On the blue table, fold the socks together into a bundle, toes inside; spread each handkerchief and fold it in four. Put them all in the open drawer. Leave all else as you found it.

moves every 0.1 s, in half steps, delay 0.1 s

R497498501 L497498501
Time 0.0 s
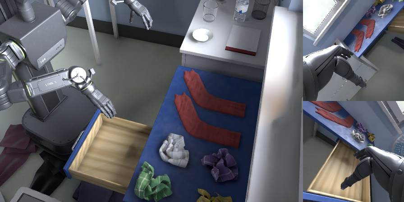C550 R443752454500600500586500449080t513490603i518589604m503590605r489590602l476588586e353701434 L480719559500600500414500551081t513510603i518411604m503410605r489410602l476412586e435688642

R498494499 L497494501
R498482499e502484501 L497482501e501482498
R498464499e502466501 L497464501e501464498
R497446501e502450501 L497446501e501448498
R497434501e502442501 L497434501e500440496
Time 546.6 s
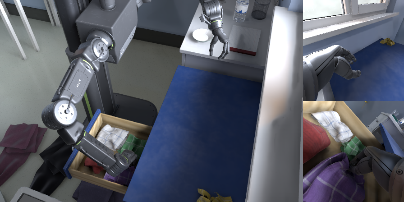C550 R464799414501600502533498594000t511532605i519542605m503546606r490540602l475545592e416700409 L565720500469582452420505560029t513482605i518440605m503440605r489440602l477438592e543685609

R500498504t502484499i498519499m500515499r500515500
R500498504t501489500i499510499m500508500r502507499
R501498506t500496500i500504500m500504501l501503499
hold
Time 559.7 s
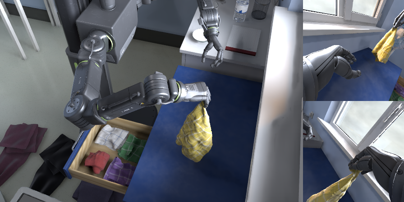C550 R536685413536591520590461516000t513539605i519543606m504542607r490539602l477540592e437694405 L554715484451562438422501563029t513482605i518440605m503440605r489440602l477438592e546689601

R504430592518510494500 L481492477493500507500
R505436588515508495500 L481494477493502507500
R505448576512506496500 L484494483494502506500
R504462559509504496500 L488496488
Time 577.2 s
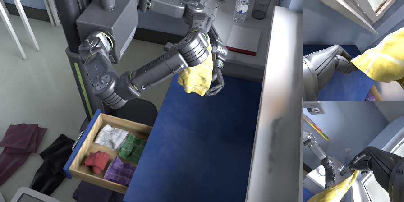C550 R534650456520574564515433573000t512539605i518543606m504543608r490539602l477540592e463675413 L549725452427524436432476569000t509465604i515458605m503458606r489462602l477460592e546712569

R483516455494522499500 L520480559509504482500
R479522442491528499500 L527474575511506474500
R477526439491532499500 L529470583514506469500e512454561
R478530440492534502500 L527468582515506467500e509444562
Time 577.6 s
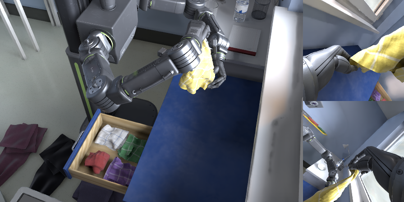C550 R532653448528576559524435572000t512539605i518543606m504543607r490539602l477540592e458676411 L553722461429534439431480569000t509465604i515458605m503459606r489462602l477460592e547708576

R481534446494532506500 L524466576515506467500
R485536451494530510500 L520466566517506468500
R490538459495526511500 L515464559517506466500
R493540463496524514500 L512464552517504466500
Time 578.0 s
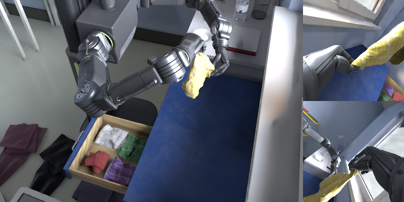C550 R530659439535579550539439569000t512539605i519543606m504542607r490539602l477540592e448680408 L557718473435552445430487570000t509465604i515458605m503459606r489462602l477460592e548699586

R495542466498524515500 L509462550517504466500
R494544468498524518500 L507462546517504466500
R495546471498524518500 L505460545514502466500
R497546475499524516500 L503460542514502466500
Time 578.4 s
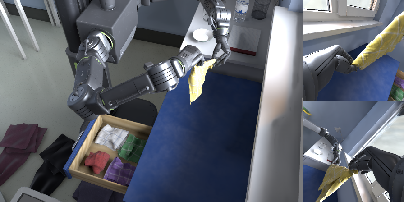C550 R529666433535582545553443563000t513540605i519544606m504542607r490539602l477540592e442682407 L559712481446569452429494570000t509465604i515458605m503459606r489462602l477460592e548691591

R500548477499524516500 L500460538514502466500
R501548479499524516500 L500460535515500464500
R502548482502524515500 L498460529517500466500
R501548487502524515500 L496458526517498466500e487446510
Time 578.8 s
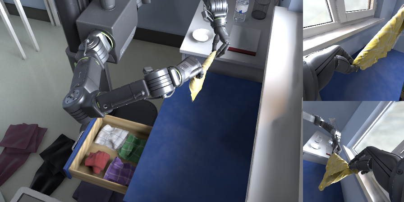C550 R529675428532586540566449555000t513540605i519544606m504542607r490539603l477540592e438685406 L560706487461582458429503571000t510465604i515458605m503459606r489462602l477460592e546683596

R502548492504522517500 L495456520515498467500e486444503
R505548496507522516500 L492456516515498467500
R504546500508520517500 L492456514515498467500
R506546501512520519500 L493454512515496464500
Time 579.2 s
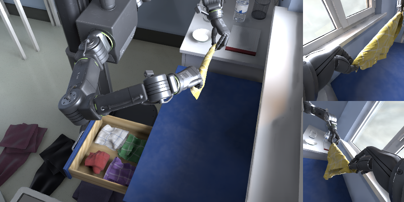C550 R530683426530587539577454544000t513540605i519544606m504542607r490539603l477540592e434687406 L560700490478591465430510570000t510465604i515458605m503459605r489462602l477460592e544674597

R508544502513518520500 L492454509515494464500
R508544502514516523500 L490454508514494466500
R509544505516514524500 L490454508514494466500
R507544507518512525500 L490454508514494466500
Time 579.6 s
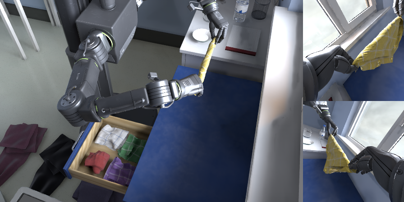C550 R531691427523587543586461533000t513540605i519544606m504542607r490539603l477540592e433688406 L560693492497596473430518569000t510465604i515458605m503459605r489462602l477460592e542666596

R509544508518512525500 L490452508514492466500
R509546508520512524500 L490452505514492466500
R508546510522512525500 L490454505514492466500e475452480
R508546510522512525500 L491456504514492466500
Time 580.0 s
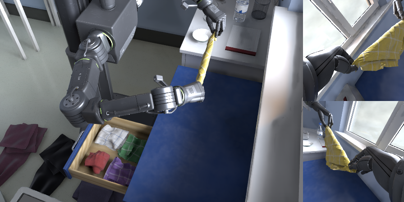C550 R532698428514584552593470523000t513540605i519544606m504542607r490539603l477540592e434689406 L559685493517597481431526568000t510465604i515458605m503459605r489462602l477460592e539659594

R506546513522512525500 L491456504514490469500
R507546516522510525500e509500501 L489456503513490471500
R508544521525510525500 L489460498512490472500e468450471
R509542524526510523500 L487464494511490474500e460444470
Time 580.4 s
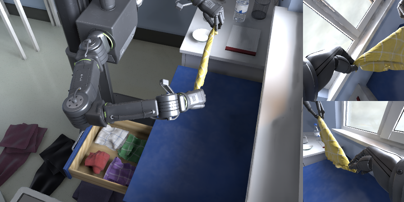C550 R533706430506578562597482514000t513540605i519544606m504542607r490539603l477540592e436691406 L558678493535593490433532567000t510465604i515458605m503459605r489462602l477460592e534651590

R510542530527510521500 L487466490509490475500e452440468
R511540532528508520500 L487466490509490475500e448442466
R511538535529508518500 L487468487507492476500e449448464
R510536537529508518500 L487470487508492479500e454456464
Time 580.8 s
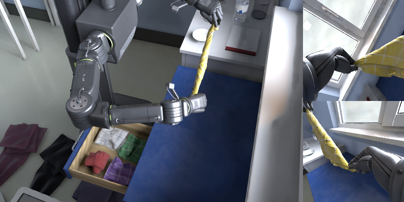C550 R535713435500568573599492507000t513540605i519544606m504542607r490539603l477540592e438691406 L557673491548588497434538565000t510465605i515458605m503459605r489462602l477460592e527642585

R509530531524508515500 L488476488506494483500e462464467
R508520526519506512500 L492482490505494489500e469472474
R504512517 L496488495502496492500e480484483
Le489492491
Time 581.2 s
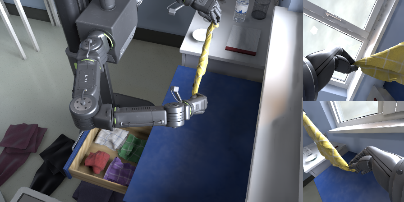C550 R537717440498558582600499503000t513540605i519544606m504542607r490539603l477540592e440693406 L556669489556583502436542564000t510465605i515458605m503459605r489462602l477460592e520635580

R500500504502500501500 L498498503
hold
hold
hold
hold
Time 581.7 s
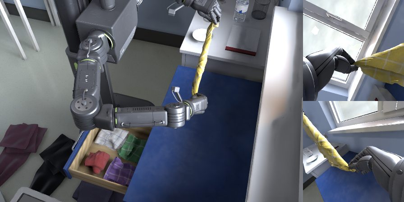C550 R537718440498556583600500502000t513540605i519544606m504542607r490539603l477540592e440693406 L556668489557582503436543564000t510465605i515458605m503459605r489462602l477460592e519634579

hold
hold
Rt502518492i498486494m500492495r500501500l500502500 L499498497506500499500
Rt501503498i499498499m499503498r499510501l498507501 L500500493513498498500
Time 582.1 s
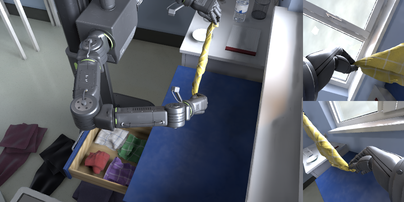C550 R537718440498556583600500502000t513540605i519544606m504542607r490539603l477540592e440693406 L556668489557582503436543564000t510465605i515458605m503459605r489462602l477460592e519634579

Rt500485500i500511500m500511498r499518500l498516501 L501500487523496498500
Rt500479500i499516499m500517498r499519500l500520500 L505502484531496496500
Rt500476499i498516498m501516498r501513499 L506502487535498493500e474490447
Rt500486499i499510499m500510499r501507499l502507499 L508502491536498491500e465484450
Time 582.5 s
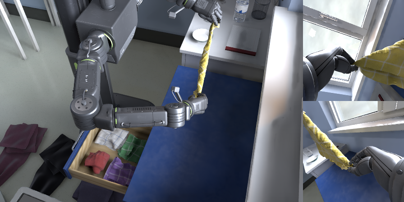C550 R537718440498556583600500502015t513527605i519555606m503555605r489556603l475557593e440693406 L556669487558580514435535568000t510465605i515458605m503459605r489462602l477460592e517633574

Rt500495500i499503500m500503500l501503499 L508498495535500489500e465486455
L508498495535500489500e475494456
R500498504 L508500498535502489500e485500460
L509502496537502490500
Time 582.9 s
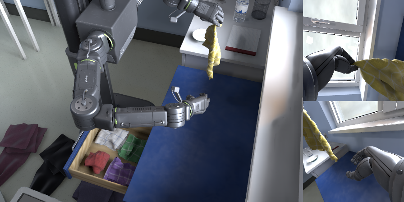C550 R537718440498556583600500502030t513518604i517561605m503561605r490560602l477562591e440693406 L558669486563572530437524574000t510465605i515458605m503459605r489462602l477460592e512631567

L510502499537502490500
R500500504 L509502501535502489500
L509500501535504489500e502512471
R500498504 L508502502535504489500e511518474
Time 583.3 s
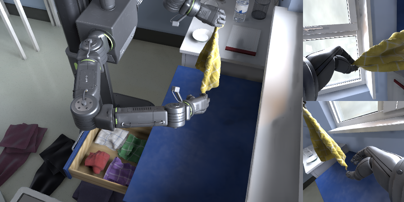C550 R537718440498556583600500502029t513518604i517560605m503560605r490560602l477562591e440693406 L560669486567561543439512578000t510465605i514458605m503459605r489462602l477460592e510632561

R500498504 L510502504535504489500e519520477
L510502506535504489500
R499498506 L512502507535506489500
R499498506 L510502511535506489500
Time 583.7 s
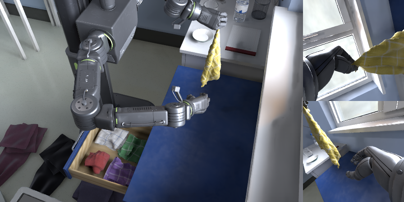C550 R537718441498556583600500502029t513518604i517560605m503560605r490560602l477562591e440693406 L562669486571547552441500581000t510465605i514458605m503459605r489462602l477460592e512634557

R499498506 L510502511535508489500
L510502513535508489500
R501498506 L511502516535508489500
R500498507 L512502519535508489500
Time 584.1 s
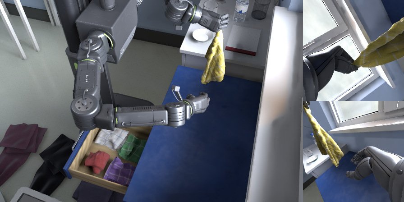C550 R537718441498556583600500502029t513518604i517560605m503560605r490560602l477562591e440693406 L564669488576531557444487582000t510465605i514458605m503459605r489462602l477460592e512635555

L511500521534510490500
R499498506 L512500522534510490500
R500498504 L511500521529510492500
R500498504 L507500516520508494500
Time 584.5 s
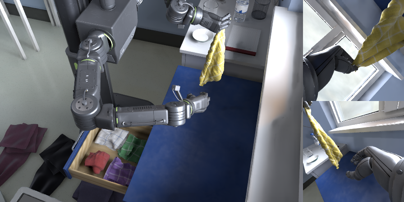C550 R537718442498556583600500502029t513518604i517560605m503560605r490560602l477562591e441693406 L567669491581515557447474581000t510465604i514458605m503459605r489462602l477460592e512634556

L504500512512504496500
hold
hold
hold
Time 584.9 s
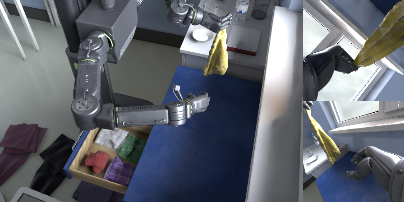C550 R538718442498556583600500502029t513518604i517560605m503560605r490560602l477562591e441693406 L568669492582509556449469580000t510465604i514458605m503459605r489462602l477460592e512634557

hold
hold
hold
hold
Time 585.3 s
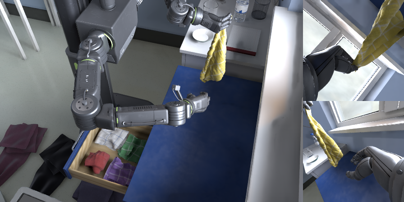C550 R538718442498556583600500502029t513518604i517560605m503560605r490560602l477562591e441693406 L568669492582509556449469580000t510465604i514458605m503459605r489462602l477460592e512634557

hold
hold
hold
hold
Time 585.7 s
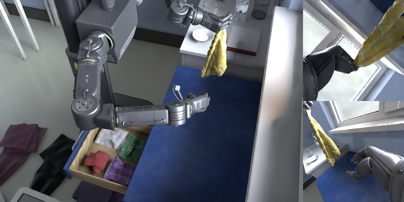C550 R538718442498556583600500502029t513518604i517560605m503560605r490560602l477562591e441693406 L568669492582509556449469580000t510465604i514458605m503459605r489462602l477460592e512634557

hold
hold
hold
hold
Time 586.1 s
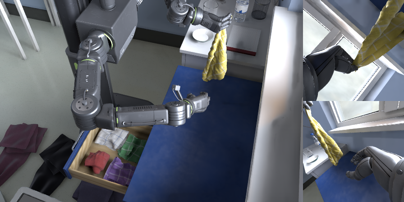C550 R538718442498556583600500502029t513518604i517560605m503560605r490560602l477562591e441693406 L568669492582509556449469580000t510465604i514458605m503459605r489462602l477460592e512634557

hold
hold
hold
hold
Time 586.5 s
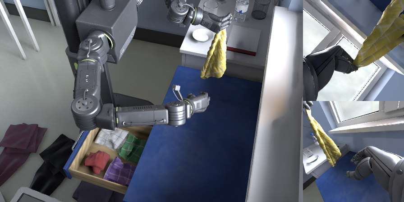C550 R538718442498556583600500502029t513518604i517560605m503560605r490560602l477562591e441693406 L568669492582509556449469580000t510465604i514458605m503459605r489462602l477460592e512634557

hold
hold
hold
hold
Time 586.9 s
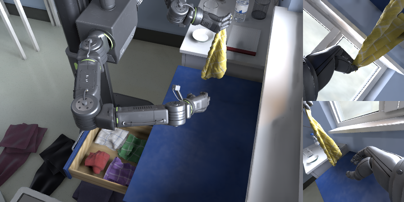C550 R538718442498556583600500502029t513518604i517560605m503560605r490560602l477562591e441693406 L568669492582509556449469580000t510465604i514458605m503459605r489462602l477460592e512634557

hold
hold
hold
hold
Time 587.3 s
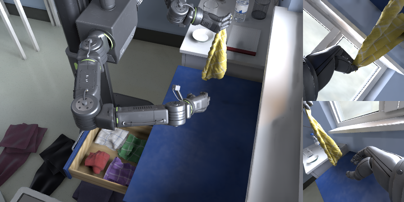C550 R538718442498556583600500502029t513518604i517560605m503560605r490560602l477562591e441693406 L568669492582509556449469580000t510465604i514458605m503459605r489462602l477460592e512634557

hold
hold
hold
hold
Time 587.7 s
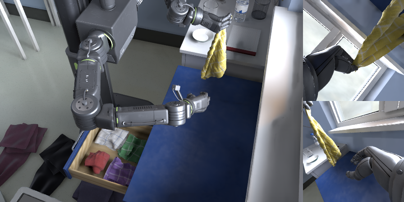C550 R538718442498556583600500502029t513518604i517560605m503560605r490560602l477562591e441693406 L568669492582509556449469580000t510465604i514458605m503459605r489462602l477460592e512634557

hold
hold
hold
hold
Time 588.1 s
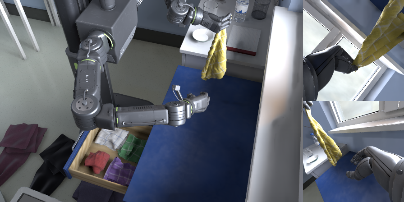C550 R538718442498556583600500502029t513518604i517560605m503560605r490560602l477562591e441693406 L568669492582509556449469580000t510465604i514458605m503459605r489462602l477460592e512634557

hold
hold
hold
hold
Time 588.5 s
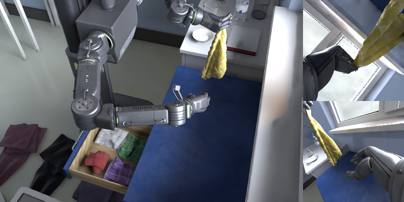C550 R538718442498556583600500502029t513518604i517560605m503560605r490560602l477562591e441693406 L568669492582509556449469580000t510465604i514458605m503459605r489462602l477460592e512634557

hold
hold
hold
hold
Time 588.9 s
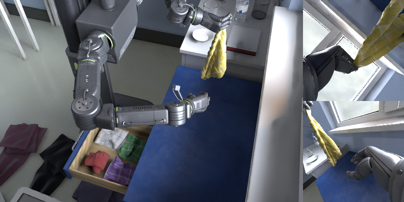C550 R538718442498556583600500502029t513518604i517560605m503560605r490560602l477562591e441693406 L568669492582509556449469580000t510465604i514458605m503459605r489462602l477460592e512634557

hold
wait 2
R500498504 L496498502500508500500
R502498504 L492498502498516499500
R502496504500498500500 L488496504498528499500e501488540
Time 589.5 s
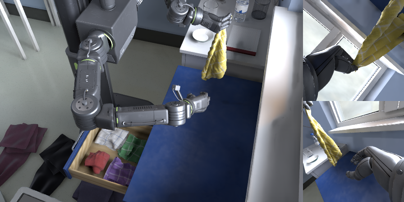C550 R538718442498556583600500502029t513518604i517560605m503560605r490560602l477562591e441693406 L568669492583509555449469581000t510465604i514458605m503459605r489462602l477460592e512634557

R504496505500496500500 L483498504498536499500e502486553
R504496505 L482498506497542498500e506488562
R507496504498496499500 L481498505497544498500e511492566
R507496504498496499500 L482498506496544500500e507492565
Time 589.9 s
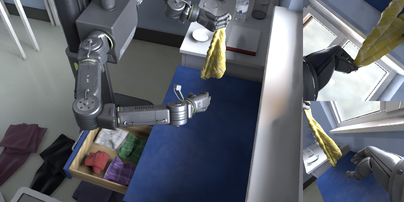C550 R538717442497556583600500504029t513518604i517560605m503560605r490560602l477562591e442693406 L566668492592508539464471589000t510466605i515458605m503459605r489462602l477460592e512632565

R507496504498496499500 L483496504497544501500e509496566
R504496505498496499500 L483496504497544501500e513502567
R504496505500496500500 L483496504497544501500e521510569
R506496506500496500500 L482498506496544500500e525516570
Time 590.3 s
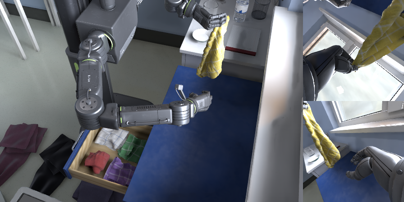C550 R540717443495557582600500506029t513518604i517560605m503560605r490560602l477562591e444693406 L563668491598508515488472595000t510466605i515459605m503459605r489462602l477460592e514631576

R506496506500496500500 L482498506496544500500
R506496506498496499500 L482498506496544500500
R507496504498496499500 L483498504496544500500
R507496504498496499500 L483498504497544501500
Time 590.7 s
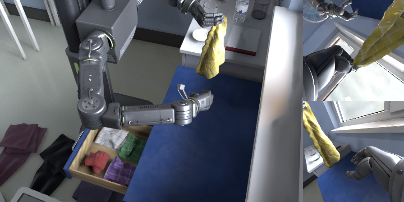C550 R541717443493557582600500509029t513518604i517560605m503560605r490560602l477562591e446693406 L561668491599508490512474596000t510466605i515459605m503460605r489462602l477460592e518633588

R506496506497496501500 L486498503496544502500
R506496506497496501500 L486496503496544502500
R506496506498496499500 L486496503496544502500
R506496506498496499500 L485498502497544501500
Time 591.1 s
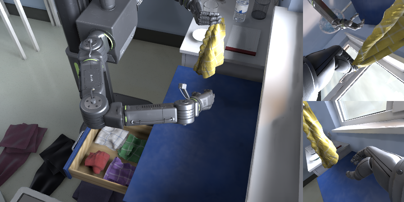C550 R542716444491558581599500511029t513518604i517560605m503560605r490560602l477562591e448693406 L558668490594509466535476591000t511466605i515459605m503460605r489462602l477460592e522639598

R506496506498496499500 L485498502497546501500
R506496506497494501500 L486498501496546502500
R506496506 L486496501496544502500
R506496506498494499500 L486498501496544502500
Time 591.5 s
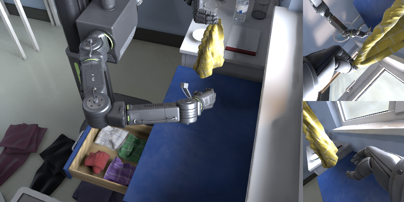C550 R543716444489559580599500513029t513518604i517560605m503560605r490560602l477562591e450693407 L555668489582509443557478579000t511466605i515459605m503460605r489462602l477460592e525644605

R506498506498496499500 L486498501496544502500
R506498506498496499500 L487498499496544502500
R506498506497496501500 L488498500498544503500
R506496506497496501500 L488498500498544503500
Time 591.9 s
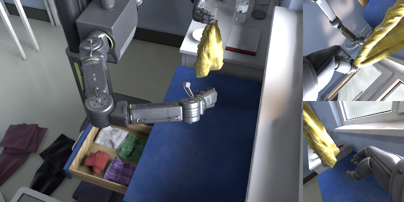C550 R544716445487559579599500516029t513518604i517560605m503560605r490560602l477562591e452692407 L553667488565508425575481563000t511466605i515459605m503460605r489462602l477460592e526647607

R506496506498496499500 L488498500498544503500
R506496506498496499500 L488498500498544503500
R506496506498494499500 L488498500500544504500
R506496506 L488498500500544504500
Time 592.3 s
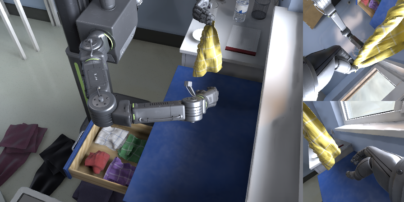C550 R545716445485560578598500518029t513518604i517560605m503560605r490560602l477562591e454692408 L550667487544509411589483543000t511466605i515459605m503460605r489462602l477460592e528648605

R506496506498494499500 L488498500500544504500
R504496505 L489498498499544506500
R504496505500496500500 L489498498500544504500
R506496506500496500500 L489500498500544504500
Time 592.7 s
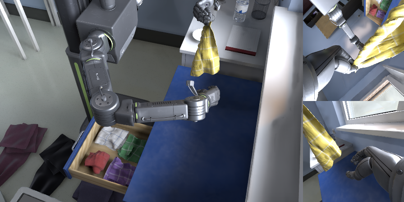C550 R546715446483561577598500522029t513518604i517560605m503560605r490560602l477562591e457692408 L548667486521509403597485519000t511466605i515459605m503460605r489462602l477460592e532650600

R506496506500496500500 L489500498500544504500
R505496508498496499500 L489498498500544504500
R503496507498496499500 L490498496500544504500
R503496507498494499500 L489496495500544504500e531542434
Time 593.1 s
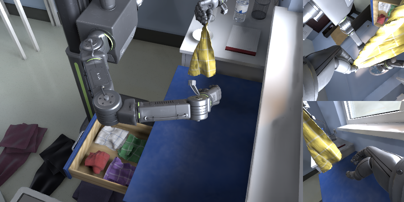C550 R547715446481561577597500524029t513518604i517560605m503560605r490560602l477562591e459692409 L546667486496510401599488494000t511466605i515459605m503460605r489462602l477460592e536654592

R504496505 L489498495500544504500e539566437
R504498505500496500500 L490500496500534504500e544586452
R504498505 L497500501e543594468
L501500503499508502500e530576486
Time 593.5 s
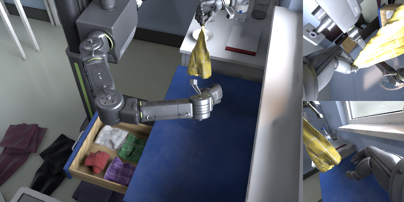C550 R548715447480561576596500526029t513518604i517560605m503560605r490560602l477562591e461692409 L543667484471510405595490471000t511466605i515460605m503460605r489462602l477460592e541662583

Le516544493
hold
hold
hold
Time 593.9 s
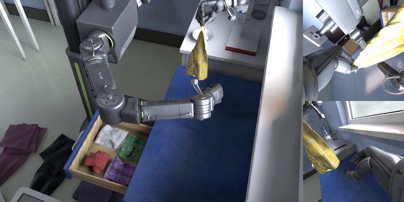C550 R549715447479561576596500527029t513518604i517560605m503560605r490560602l477562591e461692409 L544667485468509406594491467000t511466605i515460605m503461605r489462602l477460592e545671582

hold
L498498503
hold
hold
